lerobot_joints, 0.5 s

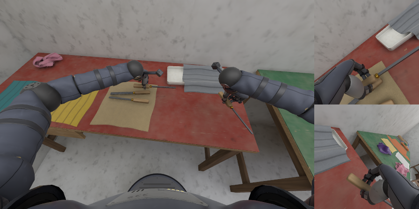R joints 67 56 -80 108 43 -105 121, 509 -353 903, 0 0 -100, 31 -95 0, 17, tips 15 29 124, 24 61 125, 6 61 125, -10 42 56, -22 42 51. L joints 71 25 -85 85 40 -66 64, 636 70 879, 0 0 -100, -100 6 1, 17, tips 15 -32 124, 23 -63 125, 6 -64 125, -10 -43 56, -22 -42 51. Torso joints 704. Base. Head 0 54. Camera 123 0 1406, 58 0 -81, 0 -100 0
{"right_j1.pos": 66.6, "right_j2.pos": 56.1, "right_j3.pos": -79.8, "right_j4.pos": 108.2, "right_j5.pos": 43.4, "right_j6.pos": -105.4, "right_j7.pos": 120.6, "right_grip.pos": 17, "right_thumb_x.pos": 15.3, "right_thumb_y.pos": 29.3, "right_thumb_z.pos": 124.1, "right_index_x.pos": 23.9, "right_index_y.pos": 60.9, "right_index_z.pos": 125.1, "right_middle_x.pos": 5.7, "right_middle_y.pos": 61.2, "right_middle_z.pos": 125.0, "right_ring_x.pos": -10.4, "right_ring_y.pos": 42.3, "right_ring_z.pos": 56.1, "right_little_x.pos": -21.9, "right_little_y.pos": 41.6, "right_little_z.pos": 51.0, "left_j1.pos": 71.1, "left_j2.pos": 25.3, "left_j3.pos": -85.4, "left_j4.pos": 84.9, "left_j5.pos": 40.4, "left_j6.pos": -66.4, "left_j7.pos": 64.5, "left_grip.pos": 17, "left_thumb_x.pos": 15.3, "left_thumb_y.pos": -31.8, "left_thumb_z.pos": 123.8, "left_index_x.pos": 23.4, "left_index_y.pos": -63.5, "left_index_z.pos": 125.0, "left_middle_x.pos": 5.9, "left_middle_y.pos": -63.6, "left_middle_z.pos": 124.7, "left_ring_x.pos": -10.3, "left_ring_y.pos": -43.1, "left_ring_z.pos": 55.7, "left_little_x.pos": -22.0, "left_little_y.pos": -42.1, "left_little_z.pos": 50.7, "t1.pos": 703.9, "forward.pos": 0.0, "left.pos": 0.0, "turn_left.pos": 0.0, "pan.pos": 0.0, "tilt.pos": 54.3}

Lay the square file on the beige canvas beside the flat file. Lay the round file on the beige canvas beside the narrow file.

{"right_j1.pos": 69.4, "right_j2.pos": 56.5, "right_j3.pos": -83.2, "right_j4.pos": 115.9, "right_j5.pos": 40.4, "right_j6.pos": -98.0, "right_j7.pos": 108.6, "right_grip.pos": 2, "right_thumb_x.pos": 17.3, "right_thumb_y.pos": 49.6, "right_thumb_z.pos": 117.4, "right_index_x.pos": 21.9, "right_index_y.pos": 50.6, "right_index_z.pos": 121.8, "right_middle_x.pos": 5.4, "right_middle_y.pos": 51.7, "right_middle_z.pos": 121.1, "right_ring_x.pos": -10.6, "right_ring_y.pos": 42.6, "right_ring_z.pos": 55.8, "right_little_x.pos": -21.4, "right_little_y.pos": 41.1, "right_little_z.pos": 51.8, "left_j1.pos": 70.8, "left_j2.pos": 36.0, "left_j3.pos": -84.7, "left_j4.pos": 88.6, "left_j5.pos": 42.8, "left_j6.pos": -62.4, "left_j7.pos": 60.6, "left_grip.pos": 2, "left_thumb_x.pos": 17.2, "left_thumb_y.pos": -51.0, "left_thumb_z.pos": 116.8, "left_index_x.pos": 22.6, "left_index_y.pos": -53.6, "left_index_z.pos": 122.0, "left_middle_x.pos": 6.0, "left_middle_y.pos": -54.5, "left_middle_z.pos": 121.2, "left_ring_x.pos": -10.1, "left_ring_y.pos": -42.6, "left_ring_z.pos": 56.0, "left_little_x.pos": -21.6, "left_little_y.pos": -42.1, "left_little_z.pos": 50.6, "t1.pos": 704.4, "forward.pos": 0.0, "left.pos": 0.0, "turn_left.pos": 0.0, "pan.pos": -0.1, "tilt.pos": 54.3}
